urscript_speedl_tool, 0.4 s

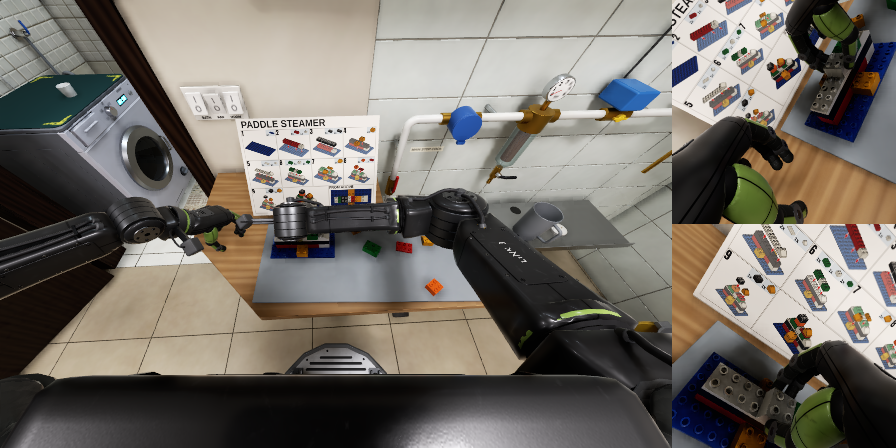R -101 531 361, -1 100 2, -1 -2 100, 25, tips 14 25 124, 24 65 125, 6 65 124, -10 43 56, -22 42 51. L -281 508 319, -1 100 1, -53 0 -85, 41, tips 15 -19 124, 23 -75 125, 7 -75 125, -10 -40 66, -21 -39 60. Base. Head 0 54. Camera 610, 0 81 59, 100 0 0

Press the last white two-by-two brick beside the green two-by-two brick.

speedl(in_tool([0.002, 0.002, -0.014, 0.00, 0.00, 0.00]), a=5) # right
rq_move(226) # right
set_thumb([-0.008, -0.063, 0.026]) # right
set_index([0.005, 0.029, 0.011]) # right
set_middle([0.002, 0.029, 0.013]) # right
set_ring([0.000, 0.000, 0.000]) # right
set_little([0.000, 0.000, 0.000]) # right
speedl(in_tool([-0.002, -0.002, 0.002, 0.00, 0.00, 0.00]), a=5) # left
rq_move(147) # left
set_thumb([0.000, 0.000, 0.000]) # left
set_index([0.000, 0.000, 0.000]) # left
set_middle([0.000, 0.000, 0.000]) # left
set_ring([0.000, 0.000, 0.000]) # left
set_little([0.000, 0.000, 0.000]) # left
set_base([0.000, 0.000, 0.000])
set_head([0.00, 0.00])
